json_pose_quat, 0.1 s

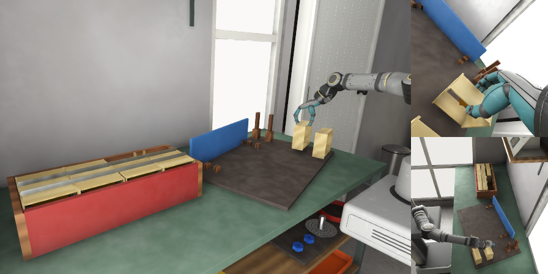R 575 -278 140, 1 0 -100, 97 25 1, 38, tips 13 13 104, 20 64 105, 6 64 105. Base. Camera -55 801 428, 74 -61 -30, -63 -78 2
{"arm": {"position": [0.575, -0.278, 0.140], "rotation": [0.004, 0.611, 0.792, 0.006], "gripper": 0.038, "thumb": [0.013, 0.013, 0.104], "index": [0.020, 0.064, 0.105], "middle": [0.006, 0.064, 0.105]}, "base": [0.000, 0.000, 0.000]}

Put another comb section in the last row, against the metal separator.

{"arm": {"position": [0.577, -0.269, 0.202], "rotation": [0.004, 0.613, 0.790, 0.005], "gripper": 0.024, "thumb": [0.013, 0.019, 0.104], "index": [0.020, 0.062, 0.105], "middle": [0.006, 0.060, 0.104]}}
